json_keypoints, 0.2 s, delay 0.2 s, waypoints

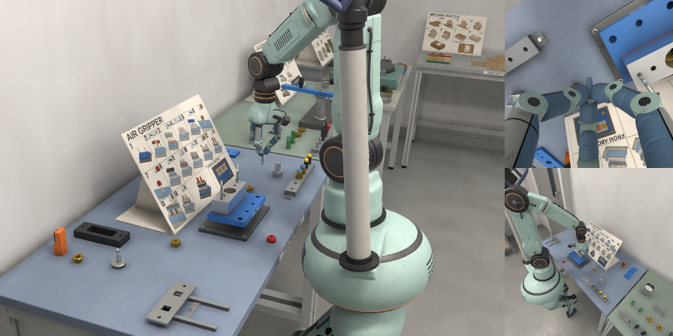R 244 -123 177, -1 -1 -100, 87 49 -1, 3, tips 0 -8 146, 9 5 146, -8 4 146. Base. Camera -201 1256 768, 30 -86 -41, -94 -34 3
{"arm": {"points": [244.5, -122.5, 297.5, 234.1, -128.7, 177.6, 253.7, -117.6, 177.4], "thumb": [0.0, -8.1, 145.8], "index": [8.9, 5.1, 145.7], "middle": [-8.4, 4.5, 146.0]}, "base": [0.0, 0.0, 0.000]}

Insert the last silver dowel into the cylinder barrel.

{"arm": {"points": [264.3, -86.7, 322.9, 255.1, -91.7, 203.0, 272.5, -81.7, 202.9], "thumb": [0.0, 1.5, 140.7], "index": [-4.1, -2.3, 137.7], "middle": [4.8, -2.9, 137.9]}, "base": [-0.1, 0.2, 0.000]}
